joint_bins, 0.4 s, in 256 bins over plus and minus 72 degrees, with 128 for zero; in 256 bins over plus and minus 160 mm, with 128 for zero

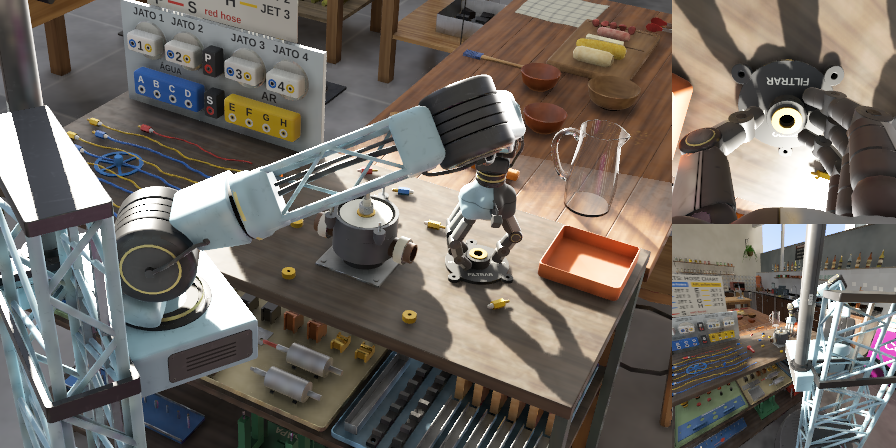R joints 28 64 55 92 -61 59 -103, 783 83 853, 0 -1 -100, -87 50 -1, 57, tips 0 -37 176, 30 31 177, 0 43 179, -30 31 177. Torso joints 519. Base. Camera -321 -1158 2010, 43 71 -56, 87 -50 4

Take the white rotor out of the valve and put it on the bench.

129 126 129 128 130 130 127 121 128 126 128 128 133 128 128 129 127 128 133 128 128 128 128 128
